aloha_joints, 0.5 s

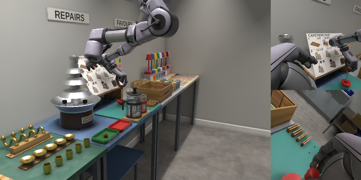R joints 18 4 47 -5 -101 166, 344 -362 170, 0 0 -100, -98 -21 0, 17, tips 14 30 124, 22 63 125, 5 61 125, -12 43 56, -28 40 51. L joints -45 5 131 68 -55 -30, 200 82 361, -6 -73 -68, -92 31 -25, 96, tips 15 10 124, 26 -103 125, 5 -104 125, -16 -104 121, -39 -101 104. Torso joints 767. Base. Camera -454 1042 513, 43 -88 -23, -90 -44 1
[-0.786, 0.096, 2.287, 1.193, -0.956, -0.518, 1.00, 0.015, 0.010, 0.124, 0.026, -0.103, 0.125, 0.005, -0.104, 0.125, -0.016, -0.104, 0.121, -0.039, -0.101, 0.104, 0.312, 0.068, 0.824, -0.095, -1.763, 2.897, 0.18, 0.014, 0.030, 0.124, 0.022, 0.063, 0.125, 0.005, 0.061, 0.125, -0.012, 0.043, 0.056, -0.028, 0.040, 0.051, 0.767, 0.000, 0.000, 0.000]

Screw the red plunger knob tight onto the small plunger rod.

[-0.786, 0.094, 2.287, 1.190, -0.958, -0.515, 1.00, 0.015, 0.010, 0.124, 0.026, -0.104, 0.125, 0.005, -0.104, 0.125, -0.016, -0.104, 0.121, -0.040, -0.101, 0.104, 0.315, 0.071, 0.819, -0.087, -1.762, 2.901, 0.36, 0.015, 0.021, 0.124, 0.023, 0.073, 0.125, 0.005, 0.071, 0.125, -0.012, 0.042, 0.060, -0.028, 0.039, 0.055, 0.767, 0.000, 0.000, 0.000]
